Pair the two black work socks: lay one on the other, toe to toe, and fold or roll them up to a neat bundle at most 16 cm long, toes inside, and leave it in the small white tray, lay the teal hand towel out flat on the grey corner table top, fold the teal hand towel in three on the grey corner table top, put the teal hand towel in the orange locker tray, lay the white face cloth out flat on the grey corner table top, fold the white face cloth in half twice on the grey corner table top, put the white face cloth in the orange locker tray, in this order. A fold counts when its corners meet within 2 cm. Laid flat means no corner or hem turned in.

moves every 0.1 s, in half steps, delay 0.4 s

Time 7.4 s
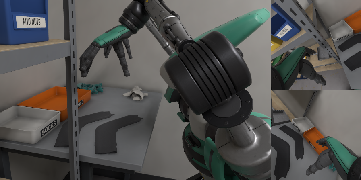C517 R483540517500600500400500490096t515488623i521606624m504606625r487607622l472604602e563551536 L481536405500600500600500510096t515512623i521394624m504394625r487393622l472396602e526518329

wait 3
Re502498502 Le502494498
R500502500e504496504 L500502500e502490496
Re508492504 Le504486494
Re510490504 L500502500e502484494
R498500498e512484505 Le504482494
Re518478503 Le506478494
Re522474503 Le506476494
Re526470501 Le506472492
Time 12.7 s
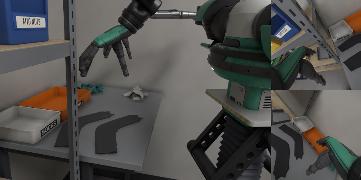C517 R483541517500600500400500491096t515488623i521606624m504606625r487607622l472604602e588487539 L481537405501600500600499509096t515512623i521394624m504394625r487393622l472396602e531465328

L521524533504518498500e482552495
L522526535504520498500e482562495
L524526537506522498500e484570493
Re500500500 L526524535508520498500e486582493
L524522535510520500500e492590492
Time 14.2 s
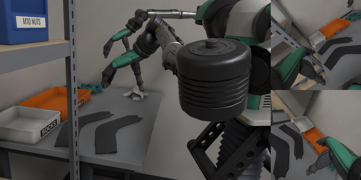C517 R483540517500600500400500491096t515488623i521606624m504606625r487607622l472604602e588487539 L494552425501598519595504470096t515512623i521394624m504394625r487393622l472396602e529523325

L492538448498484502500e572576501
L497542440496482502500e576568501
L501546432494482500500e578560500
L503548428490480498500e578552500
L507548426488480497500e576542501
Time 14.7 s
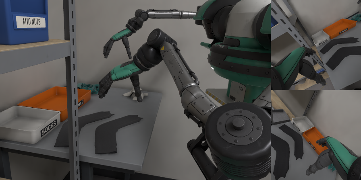C517 R483540517500600500400500491096t515488623i521606624m504606625r487607622l472604602e588487539 L492558418497597523597508478096t515512623i521394624m504394625r487393622l472396602e541542324

L513548427486482495500e574534501
L517548429486484495500e568528501
L519542435486484493500e562522503
L519538439486486493500e556518503
L518532447486488495500e548512502
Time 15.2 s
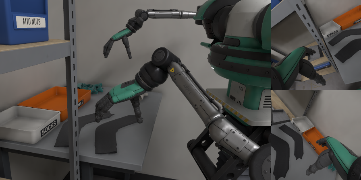C517 R483540517500600500400500491096t515488623i521606624m504606625r487607622l472604602e588487539 L493570400494599516600507494096t515512623i521394624m504394625r487393622l472396602e561557324

L518528455488490495500e540510502
L516520463490492496500e532506501
L513516473492494496500e522504501
L509510482e514502501
hold
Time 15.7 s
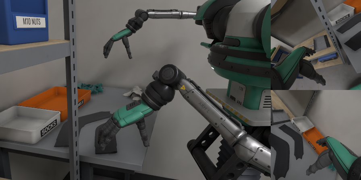C517 R483540517500600500400500491096t515488623i521606624m504606625r487607622l472604602e588487539 L497580384498600504600502506096t515512623i521394624m504394625r487393622l472396602e577562324

hold
hold
hold
R498502496500498500500
R495508488502496498500
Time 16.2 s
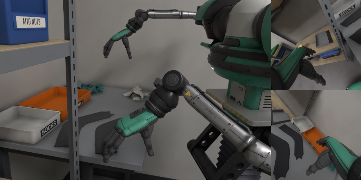C517 R483540517500600500400500491096t515488623i521606624m504606625r487607622l472604602e588487539 L500583378500600500600500510096t515512623i521394624m504394625r487393622l472396602e583563324

R487516475506492496500
R480524463510490494500
R474532453512488495500
R471538441512486495500
R469544429512484495500
R468550416512484497500
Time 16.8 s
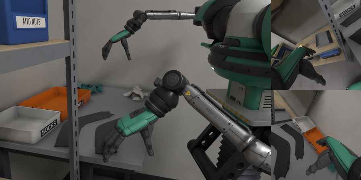C517 R481543512502600504401503486096t515488623i521606624m504606625r487607622l472604602e583489540 L500583378500600500600500510096t515512623i521394624m504394625r487393622l472396602e582563324

R468554408512484499500
R471556399510486500500e421562480
R475554393506490504500e425582473
R481556387500494506500e438598465
R485550387496500510500e448604456
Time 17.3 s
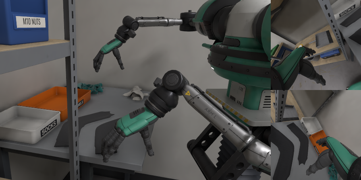C517 R473555494505599516404509473096t515488623i521606624m504606625r487607622l472604602e564498539 L500583378500600500600500510096t515512623i521394624m504394625r487393622l472396602e582563324

R491544391492506510500e460608448
R497540400488512509500e477610443
R502536412484518507500e491610438
R505532424484522507500e505604432
R509530438482528505500e517598431
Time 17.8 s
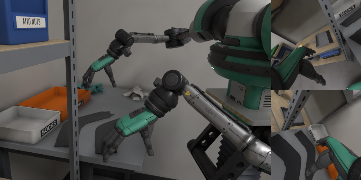C517 R468567469500599517405505469096t515488623i521606624m504606625r487607622l472604602e550517532 L500583378500600500600500510096t515512623i521394624m504394625r487393622l472396602e583563324

R510526454482532503500e527588429
R513528469484532499500e533578431
R515524479486532497500e535564438
R517524487488530497500e535552444
R516522495490528498500e532542451
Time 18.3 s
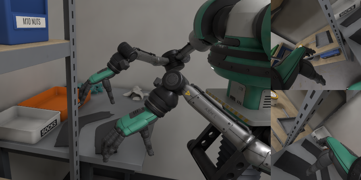C517 R468575449496600502401496488096t515488623i521606624m504606625r487607622l472604602e549544516 L500583378500600500600500510096t515512623i521394624m504394625r487393622l472396602e582563324

R514518499494524498500e528532459
R510514500496518498500e519520471
R506508500498510498500e511510482
Re504504492
hold
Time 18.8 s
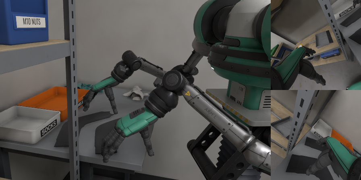C517 R471581445497600491401498515096t515488623i521606624m504606625r487607622l472604602e558560500 L500583378500600500600500510096t515512623i521394624m504394625r487393622l472396602e582563324

R500500500500500500500
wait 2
B501495496
B503485489
B506473479
B508461470
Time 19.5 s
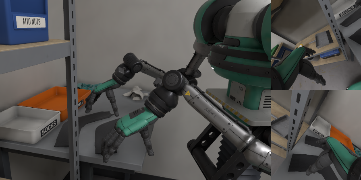C517 R473583445498599490402500522096t515488623i521606624m504606625r487607622l472604602e560563496 L500583378500600500600500510096t515512623i521394624m504394625r487393622l472396602e582563324

B510450462
B511442456
B511438452
B511436450
B511437451
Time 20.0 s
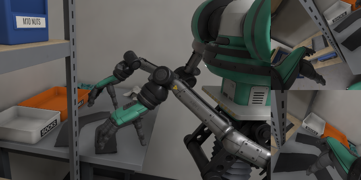C517 R471583468497600491404500529096t515488623i521606624m504606625r487607622l472604602e563563513 L493583400500600501600500501096t515512623i521394624m504394625r487393622l472396602e571563340

B511440454
B510446459
B509455465
B507467474
B505480484
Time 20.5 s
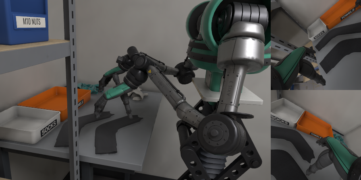C517 R474583515495599491410500544096t515488623i521606624m504606625r487607622l472604602e571563540 L485583444500600500599500486096t515512623i521394624m504394625r487393622l472396602e555563368

hold
hold
hold
hold
hold
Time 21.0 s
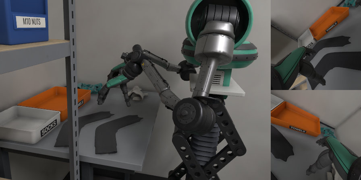C517 R480583543494599491415500552096t515488623i521606624m504606625r487607622l472604602e579563562 L484583472500600500597500477096t515512623i521394624m504394625r487393622l472396602e544563392

hold
hold
hold
R487502469500504500500t500501500i500499500m500499500r500499500l500499500 L465502482504492500500t500499500i500501500m500501500r500501500l500501500
R477506445500508500500t500506501i500494501m500493500r500493500l500495503 L431504471508484498500t500494501i500506501m500507500r500507500l500505503
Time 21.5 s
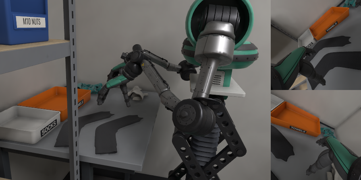C517 R479583542495599491415500552096t515488623i521606624m504606625r487607622l472604602e579563562 L483583471500600500597500477096t515512623i521394624m504394625r487393622l472396602e544563392

R469508431498510502500t500511501i500489501m500488500r500488500l500492504 L410506462510480498500t500489501i500511501m500512500r500512500l500508504
R469508431498512502500t500515501i500486501m500488500r500488500 L412508462510480498500t500485501i500514501m500512500r500512500
R471510433498512502500t500513500i500488500m500488500r500488500l501493503 L416508462510480500500t500487500i500512500m500512500r500512500l501507503
R473510437500510500500t500512500i500489500m500488500r500488500l501493503 L422510464508482500500t500488500i500511500m500512500r500512500l501507503
R475512443500508502500t500513500i500489500m500488500r500488500l500489502 L428512465506484502500t500487500i500511500m500512500r500512500l500511502
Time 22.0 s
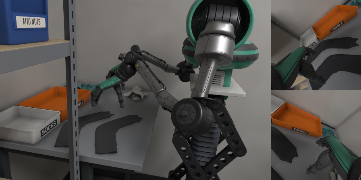C517 R476584535494599491416500555094t515492624i521601625m504602625r488602622l472601604e576564558 L475583467501600504599500484094t515508624i521399625m504399625r488398622l472399604e543563392

R476512447498508502500t500506500i500490500m500489500r500490500l500488501e465496476 L432514465506484502500t500494500i500510500m500511500r500510500l500512501
R476514449498508502500t500503500i500495500m500495500r500495500l500495500e462490490 L436516465506486500500t500497500i500505500m500505500r500505500l500505500
R478512453498506502500t500502500i500497500m500497500r500497500l500495500e462486494 L439516469506488500500t500498500i500503500m500503500r500503500l500505500
R485508469t500503500i500499500e476490495 L461510480504492502500t500497500i500501500
Rt500506499i500496499m500497499l500497500 Lt500494499i500504499m500503499l500503500
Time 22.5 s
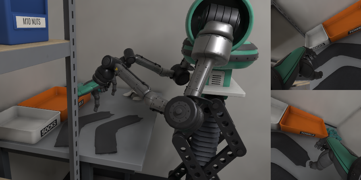C517 R468587518492599490422500563050t515514624i521579626m504580625r488580622l473583609e564566545 L452587457500599511600500501050t515486624i521421626m504420625r488420622l473417609e537562394

R502500500500500500500t500501500i500500499m500499500 Lt500499500i500500499m500501500
Ri500501500 L502498500i500499500
R500506500t500499500 L498506500t500501500
R494536496e495494516 L488540495
R492568494e497496516 L480576491
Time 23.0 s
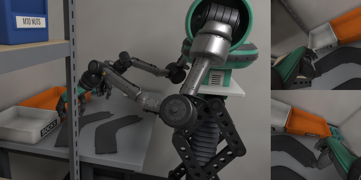C517 R465589512491599490424500565042t515518624i521574625m504576625r488577622l473579609e559564544 L444589453499599514600500507041t515482624i521426625m504424625r488423622l473421609e534561395

R494576498e504500508 L482586491
R498566498 L490572496
R500554498 L498558498
R502546498 L500548498
R500528498 L500528500
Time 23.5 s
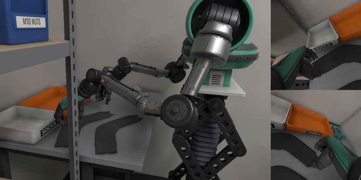C517 R464598511491599490424500565044t515517624i521576625m504576625r488577622l473579609e559563546 L441599452499599514600500507044t515482624i521424625m504424625r488423622l473421609e535561396

R500510500 L500510500
hold
hold
hold
hold
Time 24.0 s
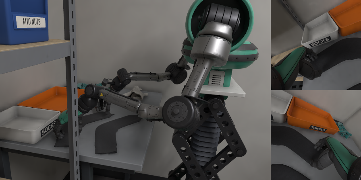C517 R464609511491599490424500565044t515517624i521576625m504576625r488577622l473579609e560564544 L440611452499599514600500507044t515482624i521424625m504424625r488423622l473421609e537563398

R500500502
hold
hold
R500498500
hold
hold
R500504500 L500504500
R500506500 L500506500
R500506500 L500506500
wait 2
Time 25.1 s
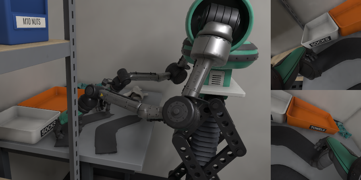C517 R464609511491599490424500566044t515517624i521576625m504576625r488577622l473579609e560564545 L440611452499599514600500507044t515482624i521424625m504424625r488423622l473421609e537563398

hold
hold
R500504500 L500502500
R500506500 L500506500
R502506500 L500506500
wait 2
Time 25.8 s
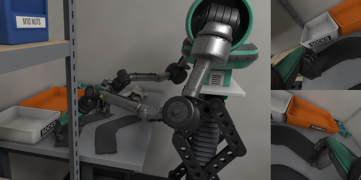C517 R464610511491599490424500566044t515517624i521576625m504576625r488577622l473579609e560564544 L440612452499599514600500507044t515482624i521424625m504424625r488423622l473421609e537563398

hold
hold
R500502500 L500504500
R500506500 L500506500
R500506500 L502506500
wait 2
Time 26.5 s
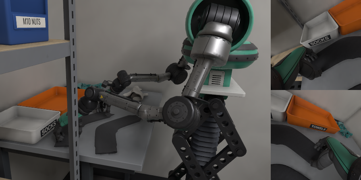C517 R464611511491599490424500566044t515517624i521576625m504576625r488577622l473579609e561564544 L440613452499599514600500507044t515482624i521424625m504424625r488423622l473421609e537563398

hold
R500504500 L500504500
R500506500 L500506500
R500506500 L500506500
Lm500499500
hold
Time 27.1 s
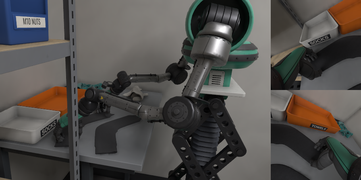C517 R464612511491599490424500566044t515517624i521576625m504576625r488577622l473579609e561564544 L440614452499599514600500507044t515482624i521424625m504424625r488423622l473421609e537563398

hold
R500502500 L500506500
R500506500 L500510500m500499501
R500506500 L502510500
Lm499498502
Lm499497502
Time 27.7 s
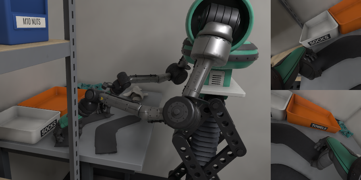C517 R464613511491599490424500566044t515517624i521576625m504576625r488577622l473579609e561565544 L440615452498599514600501507043t515482624i521424625m504424624r488423622l473421609e537563399

L502510500
Rt500503500i500497500m500498500r500497500l500497500 Lt500498500i500503500m500501501r500503500l500503500
R500504500t500505500i500495500m500495500r500495500l500495500 L502508500t500495500i500505500m500504501r500505500l500505500
Ri500495500r500495500l500495500 Li500505500r500505500l500505500
R500504500t500504500i500495500m500496500r500495500l500495500 Lt500496500i500505500m500504501r500505500l500505500
Rt500503500i500495500m500496500r500495500l500495500 Lt500497500i500505500m500504500r500505500l500505500
Rt500503500i500495500m500496501r500495500l500495500 Lt500497500i500505500m500504501r500505500l500505500
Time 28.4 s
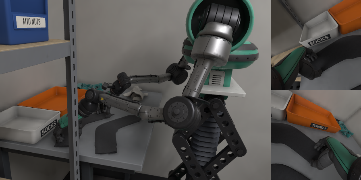C517 R464614511490599490424500566041t515519624i521575625m504575625r488575622l472577609e561565544 L440615452497599514600502507041t515482624i521425625m504426625r488425622l473423609e537563399

Rt500503500i500495500m500497501r500495500l500495500 Lt500497500i500505500m500503501r500505500l500505500
Rt500504500i500495500m500496501r500495500l500495500 Lt500496500i500505500m500503501r500505500l500505500
Ri500495500m500496500r500495500l500495500 Li500505500m500503501r500505500l500505500
Rt500504500i500495500m500496500r500495500l500495500 Lt499496500i500505500m500503501r500505500l500505500
Rt500504500i500495500m500496500r500495500l500495500 Lt499496500i500505500m500503501r500505500l500505500
